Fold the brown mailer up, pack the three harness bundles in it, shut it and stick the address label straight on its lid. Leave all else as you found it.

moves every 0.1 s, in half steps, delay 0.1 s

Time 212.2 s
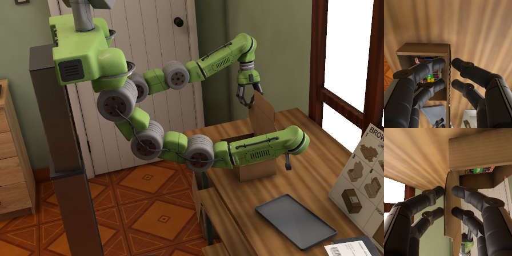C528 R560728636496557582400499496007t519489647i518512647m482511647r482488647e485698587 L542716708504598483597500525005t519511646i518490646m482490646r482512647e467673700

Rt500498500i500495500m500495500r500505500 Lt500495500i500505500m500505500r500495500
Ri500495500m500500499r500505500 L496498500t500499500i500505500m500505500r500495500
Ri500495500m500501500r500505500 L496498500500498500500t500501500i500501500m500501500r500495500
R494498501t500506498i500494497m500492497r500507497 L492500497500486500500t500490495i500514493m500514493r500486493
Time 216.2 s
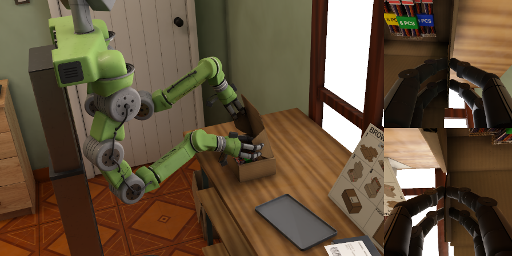C528 R542732645594530518482497598000t518491645i518504645m482506646r482494646e424724585 L528720694544589513468502595000t519507646i518495646m482495646r482507646e430696684

R490512507509514482500 L486512489500488480500
R492514506509510482500 L482514491502492481500
R491514504507506481500 L482516491502494481500
R493514499502496479500e489492490 L482516495507504481500e471520498
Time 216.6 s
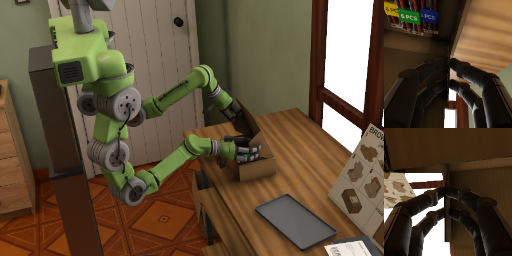C528 R540734646598517512489493599000t519491645i518504645m482506646r482494646e423726585 L525722693554582517461507592000t519507646i518495646m482495646r482507646e420702683

R494514492497486479500e492490493 L482518499512516483500e445534501
R495514489494480478500e475500483 L481520502517522483500
R495516489493480479500 L481520502517520485500
R497510493496488486500 L487512501511512490500
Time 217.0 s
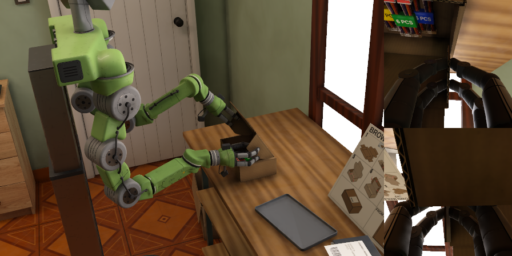C528 R539737644597503523477499597000t519491645i518504645m482506645r482493646e419726581 L522725693566573518472501596000t519507646i518495646m482495646r482507646e410709683

L496504500505506496500
hold
hold
L497500499t500481490i500526485m500528483r500473484
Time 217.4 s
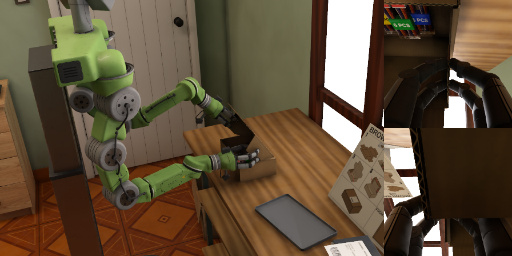C528 R539738644597501525475499597000t519492645i518504645m482506645r482493646e418726581 L521726693567572517475500597000t519507646i518495646m482494646r482507646e408710683

Lt500493497i500510496m500510495r500490496
Lt500501500i500499500m500499500r500501500
Lt500501500m500499500r500501500
Lt500501499i500498499m500499499r500501499
Lt500501499m500499499r500501499
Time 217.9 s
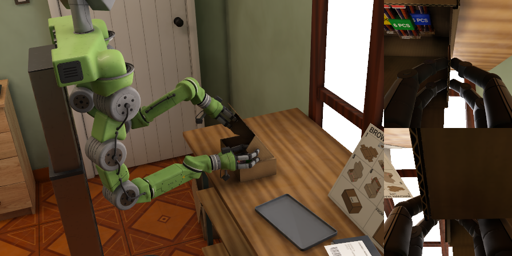C528 R539738644597501525475499597000t519492645i518504645m482506645r482493646e418726581 L521726693567572517475500597001t519510646i518493646m482492647r482509646e408710683

Lt500505500i500493500m500493500r500505500
Lt500508500i500491501m500491500r500508500
Lt500509500
Rt500522487i500470481 Lt500503500r500504500
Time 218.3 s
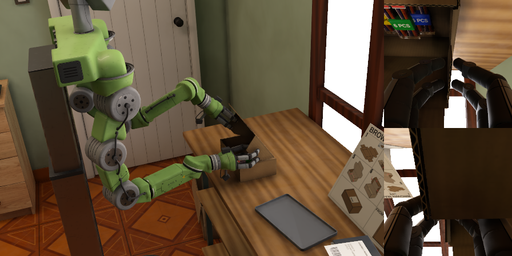C528 R539738644597502525475499597000t519492645i518504645m482506645r482493646e418726581 L521726693567572517475500597016t519518646i518485646m482485646r482516646e408710683

hold
Li500499500
L496496500i500498500m500499500r500501500
L481480498
L465464496t500503500i500496500m500496500r500504500
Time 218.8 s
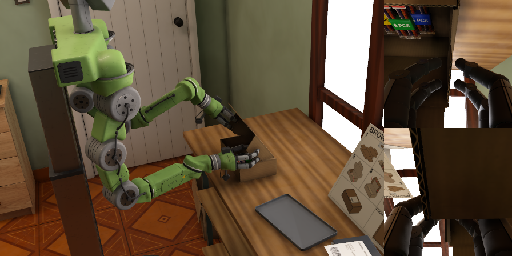C528 R539738644597502525475499597000t519492645i518504645m482506645r482493646e418726581 L520725693567572518475500597019t519518646i518482647m482483646r482518646e407709683

L458456509504510505500t500505500i500495500m500494500r500505500
Rm500466475r500535474 L456456525509520509500
L465466538512526512500i500497500
L475476545515528513500
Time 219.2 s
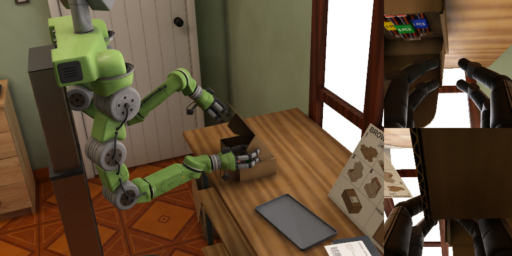C528 R539737644597501525475499597000t519492645i518504645m482506645r482493646e418726581 L511716697565575513487493599029t519522646i518478647m482477646r482522646e403707683

Rr500535475 L483480545515530513500
L487480543515532513500t500503500i500497500m500497500r500504500
L494476534516530515500t500509500i500491499m500492500r500509500
L504468522514530516500t500514500i500486499m500487500r500514500
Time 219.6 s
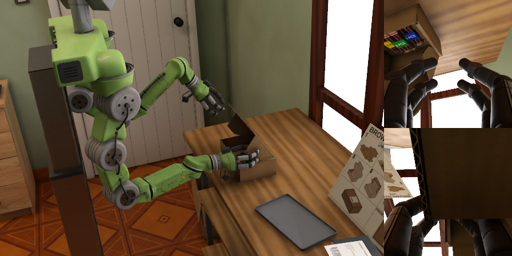C528 R539738644597502525475499597000t519492645i518504645m482506645r482493646e418726581 L509712706560580508511482598035t519526646i518475647m482474646r482526646e408703685

L515460508513530514500t500512500i500487500m500488500r500512500
L523454498515530513500r500508500e561468518
L530448488515530513500e571468516
L533446485515532513500i500499500e577466515
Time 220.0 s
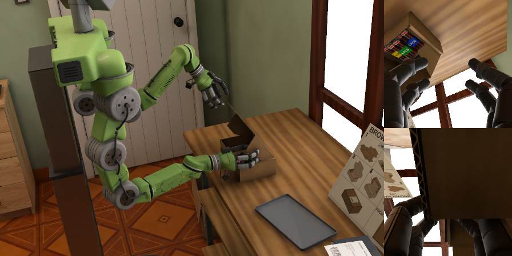C528 R539738644597502525475499597000t519492645i518504645m482506645r482493646e418726581 L513703706553585503535475590059t519537646i518462647m482463646r482537646e421697689

L534448482515532513500
L534452478515530513500
L534458469513530514500
L536470455513530514500
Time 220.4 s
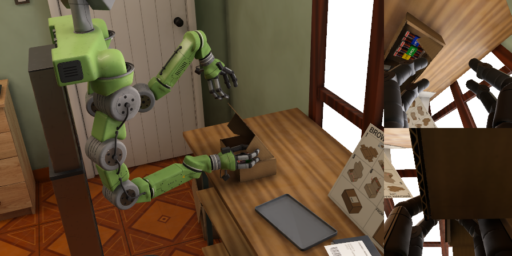C528 R539738644597502525475499597000t519492645i518504645m482506645r482493646e418726581 L521693702544590501558471576059t519538646i518462647m482463646r482537646e435686690

L539486438515530513500
L541502422514532511500
L539508413514532511500
L539510409514530511500
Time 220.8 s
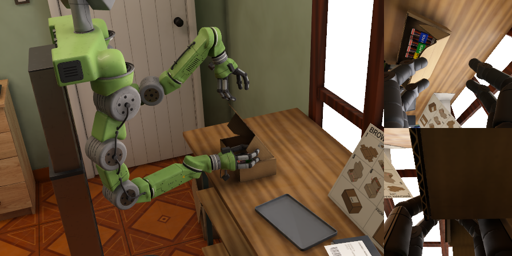C528 R539738644597502525475499597000t519492645i518504645m482506645r482493646e418726581 L530693686535594502577470557059t519538646i518462647m482463646r482538646e445680684

L541510408514530511500
L540512411512530512500
L537510414512530512500
L531510424511526510500
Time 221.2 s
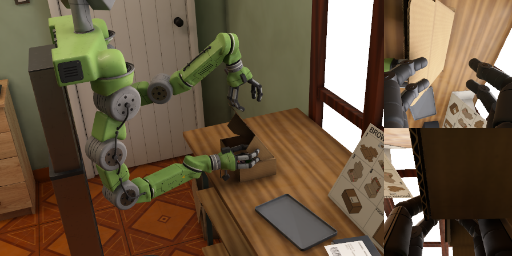C528 R539738644597502525475499597000t519492645i518504645m482506645r482493646e418726581 L538696667526596505590474535059t519538646i518462647m482463646r482538646e456674674

L512514444507518506500
L490518465503510503500
L476522480500504504500
L471524489499500507500
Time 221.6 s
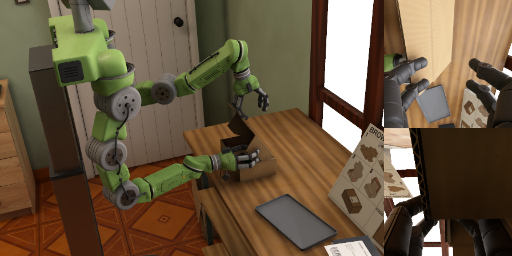C528 R539738644597502525475499597000t519492645i518504645m482506645r482493646e418726581 L538699658522597506594477526059t519538646i518463646m482463646r482538646e457674669

L471528494497500508500
L476532496496500511500i500499500
L481536498497500512500e495502504
L487540500497500512500i500497501m500497501e500502504
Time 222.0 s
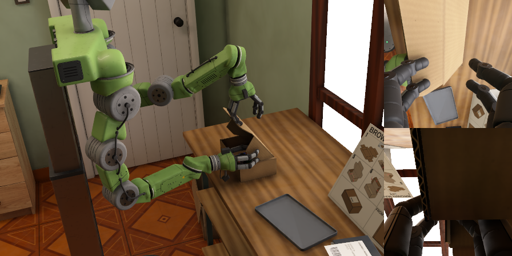C528 R539738644597501525475499597000t519492645i518504645m482506645r482494646e418726581 L533705656515599504595485526057t519538646i518464646m482464646r482538646e455674670

L491544500496500511500e503504505
L496544502497500512500i500496501m500496501e511504504
L501538502495500518500i500496501
L503532503494500520500
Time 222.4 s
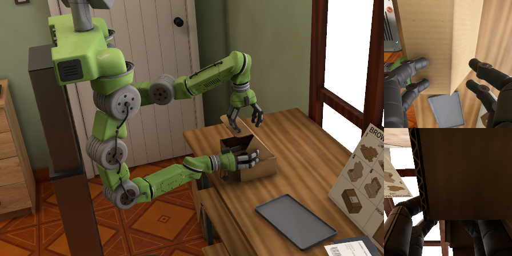C528 R539738644597501525475499597000t519492645i518504645m482506645r482494645e418725581 L532713656504600501596496526059t519538646i518463646m482463646r482538646e458673671

L503528503494500520500m500496501
L502522504496500515500t500497500i500502500m500502500r500497500
L502518504t500496500i500507499m500506500r500494500
L502518504t500489498i500518497m500518497r500484497
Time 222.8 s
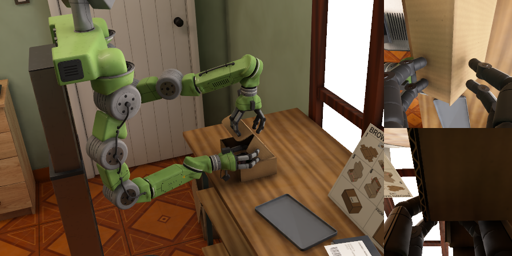C528 R539738644597501525475499597000t519492645i518504645m482506645r482494646e418725581 L533718656492600498596508526057t519535646i518462647m482462647r482535646e463670671

L502516504500498496500t500481495i500530492m500530492r500472492
L504514505501498493500t500488498i500520496m500520496r500483496
L504514505503500492500t500499500i500505499m500505499r500495499
L504512505502500490500t500506502i500493502m500493502r500502501
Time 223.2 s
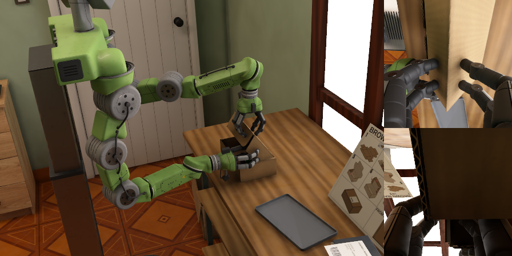C528 R539738644597501525475499597000t519492645i518504645m482506645r482493646e418725581 L535720657496600499596504526029t519524644i518479644m482479644r482524644e463673671

L502510504503500492500r500504501
L502510504
Lt500501500i500500501m500500501
Li500501500m500501500
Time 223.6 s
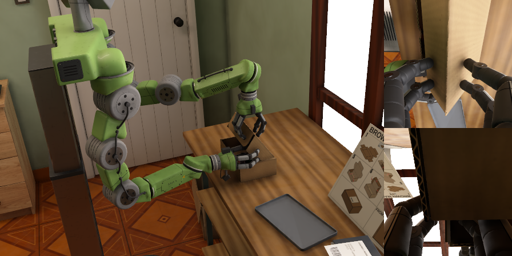C528 R539738644597502525475499597000t519492645i518504645m482506645r482493646e418725581 L535721657499600500596501526043t519530646i518471645m482471645r482527645e462675671

L499502503i500502500
Lm500502500
R498498501500500500500 L498498501500500500500
hold
L498500501
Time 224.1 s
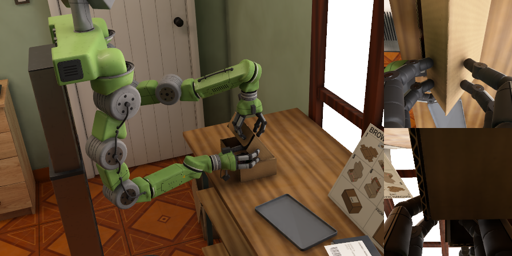C528 R539738644597502525475499597000t519492645i518504645m482506645r482493646e418725581 L535721657499600500597501526043t519530646i518471645m482471645r482528645e462675671

Lr500499500
Rt499521488m500465475
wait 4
R496498500499500498500 L500504504
L503506505501498497500
L502506504
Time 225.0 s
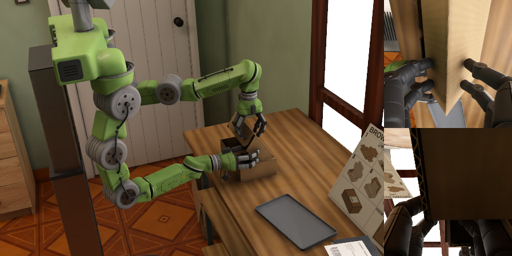C528 R539738644597502525475499597000t518492645i518504645m482506645r482493646e418725581 L536722657499600500596501527042t519530646i518471645m482471645r482527645e462675671

hold
hold
hold
hold
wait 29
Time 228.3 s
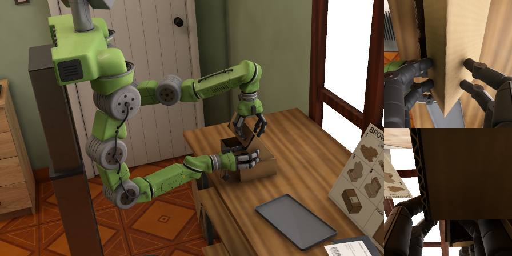C528 R539738644597502525475499597000t518491645i518504645m482506645r482493646e418725581 L536722657499600500596501527042t519530646i518471645m482471645r482527645e462676671

hold
Rt501521488i500469479m500465474
hold
hold
hold
hold
hold
hold
hold
hold
hold
hold
hold
hold
hold
hold
hold
hold
hold
Rt499520489
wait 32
Rt500517491i500473484m500469479r500531480
Rt500507497i500488494m500486493r500514493
Rt500499500i500500501m500500501r500500501
Rt500499500i500501500m500501500r500499500
Rt500499500i500501500m500501500r500499500
Rt500499499i500502499m500502499r500499499
Rt500497499i500503499m500503499r500498499
Rr500498499
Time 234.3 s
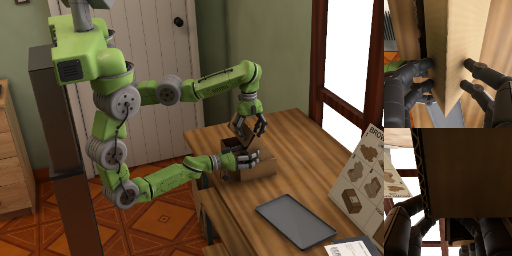C528 R539738644597501525475500597003t518488645i518508645m482509646r482490646e418725581 L536722657500600500596500527042t519530646i518472645m482471645r482527645e462676671

Rr500498500
Rt500500501i500505501m500504501r500496501
Rt500499501i500505501
Rt500499501m500503501
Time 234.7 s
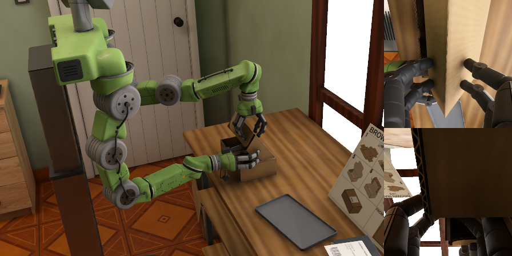C528 R539738644597501525475500597010t518486646i518512646m482513646r482487646e418725581 L536722657500600500596500527042t519530646i518472645m482471645r482527645e462676671

R496498502t500498501i500504501m500503501r500497500
R480498496r500498500
R462498489m500502500
R448498487t500499500
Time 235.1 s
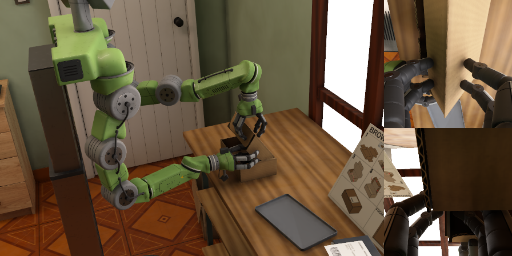C528 R535738643597502525475500597015t518485646i518515647m482515647r482484647e415725579 L536722657500600500596500527042t519530646i518472645m482471645r482527645e462676671

R440496486 L499502503499500498500
R438496485 L496508500502500490500
R440496484 L490514498506500480500
R445496486 L486516498508500474500
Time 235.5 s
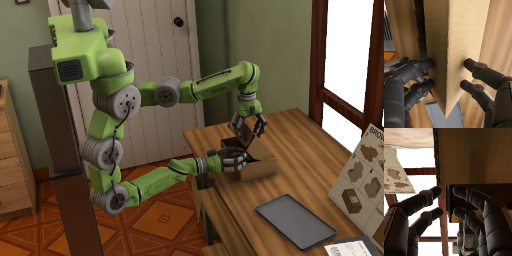C528 R522737639597502525475500597016t518484646i518516647m482516646r482484647e409722569 L535723657507600502596493527042t519530646i518472645m482471645r482528645e458680671

R455498488t500498500i500502500m500502500r500498500 L486518498506500475500
R475498485498502505500t500493500i500507500m500507500r500493500 L488518497505500478500
R499500478497506512500i500507500 L488518499506500480500
R515498471496512520500 L486522498508500474500
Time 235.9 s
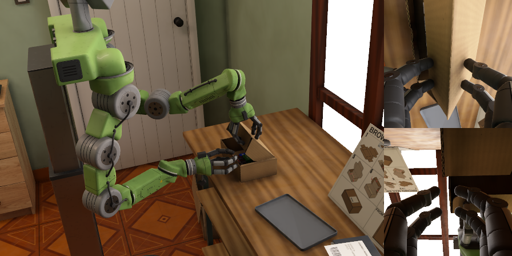C528 R517737635597506523477500597026t518479646i518520647m482521647r482480647e406719564 L533726656523597506594476526042t519530646i518472645m482471645r482528645e448691671

R520500462497516528500 L480530496510500469500
R520498458497518532500 L478534495509500467500
R521496455495518533500 L479534497510500469500
R524498451497518532500 L479534497508500474500
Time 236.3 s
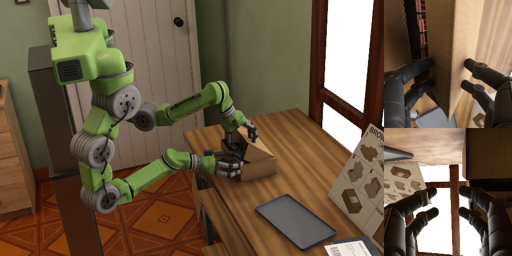C528 R521737626595528511489498599030t518477646i518523647m482523647r482477647e405717568 L529732655544589512586454524043t519530646i518472645m482471645r482529645e434704671

R528500447502518532500 L481534498506500480500i500501500m500501500
R534498440510520526500 L486526498502500495500r500499500
R540496435519522518500 L489516501497500512500t500499500i500500499m500500499r500499500
R542498434526522508500 L491510500494500525500t500499500i500500499m500500499r500499500
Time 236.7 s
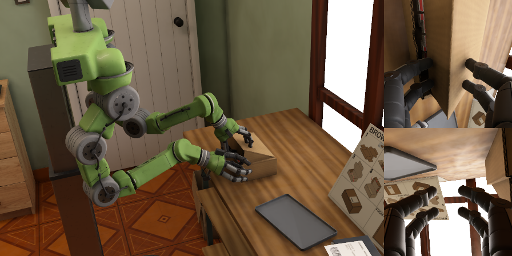C528 R529737613589545501504490599030t518477646i518523647m482523647r482477647e405716576 L526736654548587513584450523046t519532646i518470646m482470646r482531645e428707672

R542498434529522502500 L493510499493500528500t500499500
R542496434530520499500 L494508501491500528500i500501500m500501500
R539496438530520499500 L493508499491500528500
R526496457520514500500 L494504501496500520500
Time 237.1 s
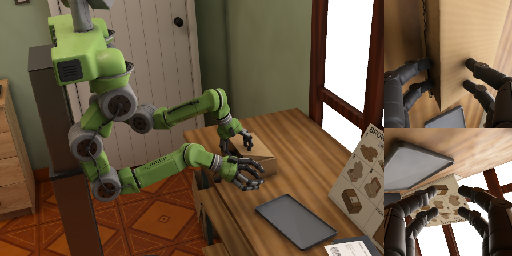C528 R538737599589546497519469593030t518477646i518523647m482523647r482477647e407716583 L525738654529595508592470525046t519532646i518470645m482470645r482532646e436702671

R510496484508506498500e508512507 Lr500497499e511490499
Lt500499499r500496499
R503498488506504499500 L494504501497500508500t500501499i500498500m500498500r500498499
R520496462520512500500 L493506499495500518500
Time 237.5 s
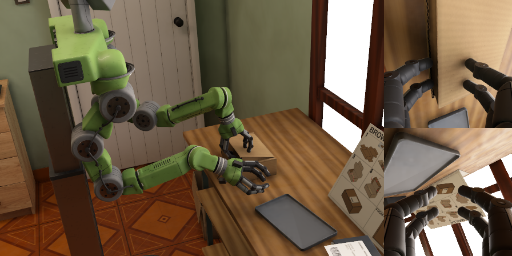C528 R540737595589545497522463590030t518477646i518523647m482523647r482477647e409718585 L524739654524597506593475526045t519532645i518470645m482470645r482532645e438700671

R529496444528518498500 L493510499493500523500t500505500i500495500m500495500r500501500
R530496440530520499500 L493510499493500523500
R496500502500500500500 L497500499500500500500t500504501i500495501m500495501r500504501
Li500496501m500496501r500506502
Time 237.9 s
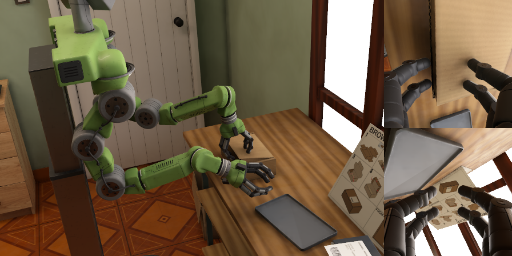C528 R542737592589545497525458587030t518477646i518523647m482523647r482477647e410718586 L524739654520598505594479526055t519536646i518466645m482465645r482533645e440698671

Li500496501m500497501r500506502
Lt500501501r500505502
Lm500499500r500502500
R504496505503502501500 L496498502499500503500t500499500i500501500m500501500r500499500
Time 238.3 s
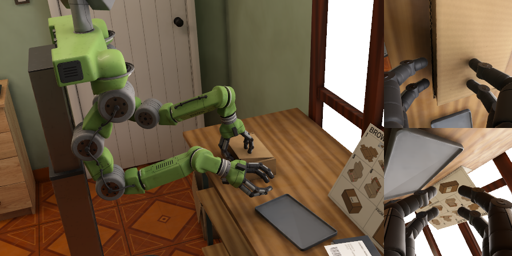C528 R542737592589546497525458587030t518477646i518523647m482523647r482477647e410718586 L524739653520598505594480526060t519538647i518462646m482463646r482539647e440698671

R518492509508506503500 L492500502499502507500t500492499i500512499m500512499r500487498
R535488513512510503500 L491502500497502512500t500482496i500526494m500525494r500474494
R543488513515512504500 L491508500495500518500t500482496i500525494m500525494r500472493
R546488514518512505500 L491514500494500520500t500490498i500515496m500515496r500481496
